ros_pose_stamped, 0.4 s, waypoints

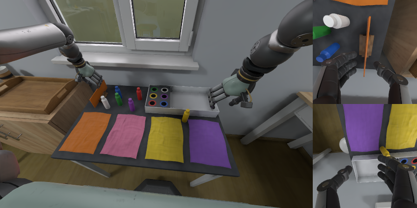R 468 -246 231, 17 0 -98, 1 100 0, 62, tips 0 -41 145, 23 39 146, 0 39 146, -23 39 146. L 665 458 134, 17 0 -99, 1 100 0, 40, tips 0 30 145, 23 -28 146, 0 -28 146, -23 -28 146. Base. Head 5 48. Camera 133 7 570, 66 6 -75, 9 -100 0
right_pose: {position: {x: 0.4677, y: -0.2463, z: 0.2312}, orientation: {x: 0.003, y: 0.996, z: 0.000, w: 0.087}}
right_gripper: {position: 0.0624}
right_thumb: {thumb_x: 0.0000, thumb_y: -0.0406, thumb_z: 0.1447}
right_index: {index_x: 0.0230, index_y: 0.0394, index_z: 0.1464}
right_middle: {middle_x: 0.0000, middle_y: 0.0394, middle_z: 0.1464}
right_ring: {ring_x: -0.0230, ring_y: 0.0394, ring_z: 0.1464}
left_pose: {position: {x: 0.6646, y: 0.4576, z: 0.1337}, orientation: {x: 0.004, y: 0.996, z: -0.001, w: 0.086}}
left_gripper: {position: 0.0403}
left_thumb: {thumb_x: 0.0000, thumb_y: 0.0301, thumb_z: 0.1450}
left_index: {index_x: 0.0230, index_y: -0.0279, index_z: 0.1462}
left_middle: {middle_x: 0.0000, middle_y: -0.0279, middle_z: 0.1462}
left_ring: {ring_x: -0.0230, ring_y: -0.0279, ring_z: 0.1462}
base: {forward: 0.0000, left: 0.0000, turn_left: 0.000}
head: {pan: 0.086, tilt: 0.838}

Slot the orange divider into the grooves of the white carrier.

right_gripper: {position: 0.0630}
right_thumb: {thumb_x: 0.0000, thumb_y: -0.0410, thumb_z: 0.1446}
right_index: {index_x: 0.0230, index_y: 0.0398, index_z: 0.1464}
right_middle: {middle_x: 0.0000, middle_y: 0.0398, middle_z: 0.1464}
right_ring: {ring_x: -0.0230, ring_y: 0.0398, ring_z: 0.1464}
left_pose: {position: {x: 0.6660, y: 0.4584, z: 0.1223}, orientation: {x: 0.004, y: 0.996, z: -0.001, w: 0.086}}
left_gripper: {position: 0.0321}
left_thumb: {thumb_x: 0.0000, thumb_y: 0.0216, thumb_z: 0.1440}
left_index: {index_x: 0.0230, index_y: -0.0249, index_z: 0.1462}
left_middle: {middle_x: 0.0000, middle_y: -0.0249, middle_z: 0.1462}
left_ring: {ring_x: -0.0230, ring_y: -0.0249, ring_z: 0.1462}
base: {forward: 0.0000, left: -0.0001, turn_left: -0.001}
